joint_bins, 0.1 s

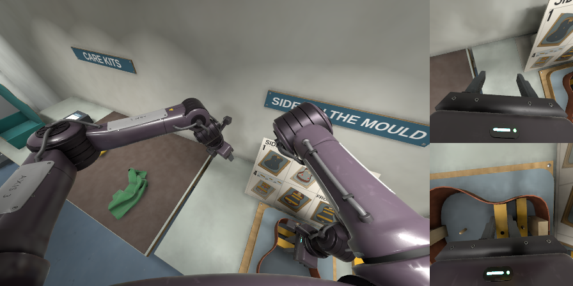R joints 91 -8 143 129 60 -31 -88, 234 -277 887, 12 22 -97, 88 -47 0, 25. L joints 83 19 -89 89 -64 -16 -72, 547 -56 1052, 30 -32 -90, -73 -68 0, 70. Torso joints 852. Base. Camera 136 -4 1563, 68 -2 -73, -3 -100 0

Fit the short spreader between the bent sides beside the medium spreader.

124 129 129 123 126 127 130 1 128 128 128 128 128 128 128 162 128 128 128 128
